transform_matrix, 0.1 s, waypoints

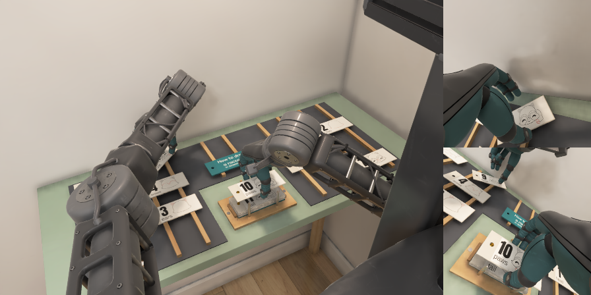R 513 -24 888, 1 -1 -100, 99 12 1, 48, tips 15 15 125, 24 78 125, 7 78 125, -10 41 63. L 747 155 872, 1 1 -100, -65 -76 -2, 58, tips 14 -10 124, 24 -83 125, 6 -83 126, -10 -40 66. Base. Camera -22 193 1469, 75 -20 -63, -31 -95 -6
right matrix: -0.116 0.993 0.013 0.513 0.993 0.116 -0.009 -0.024 -0.011 0.012 -1.000 0.888; gripper: 0.048; thumb: 0.015 0.015 0.125; index: 0.024 0.078 0.125; middle: 0.007 0.078 0.125; ring: -0.010 0.041 0.063
left matrix: 0.762 -0.647 0.012 0.747 -0.647 -0.762 0.013 0.155 0.001 -0.018 -1.000 0.872; gripper: 0.058; thumb: 0.014 -0.010 0.124; index: 0.024 -0.083 0.125; middle: 0.006 -0.083 0.126; ring: -0.010 -0.040 0.066
base: 0.000 0.000 0.000

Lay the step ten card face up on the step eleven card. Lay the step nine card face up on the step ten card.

right matrix: -0.115 0.993 0.014 0.513 0.993 0.116 -0.009 -0.025 -0.011 0.013 -1.000 0.875; gripper: 0.046; thumb: 0.015 0.016 0.125; index: 0.024 0.077 0.125; ring: -0.010 0.040 0.064
left matrix: 0.762 -0.647 0.012 0.748 -0.647 -0.762 0.013 0.155 0.001 -0.018 -1.000 0.850; thumb: 0.015 -0.009 0.124; index: 0.023 -0.083 0.125; middle: 0.006 -0.082 0.126; ring: -0.010 -0.040 0.065
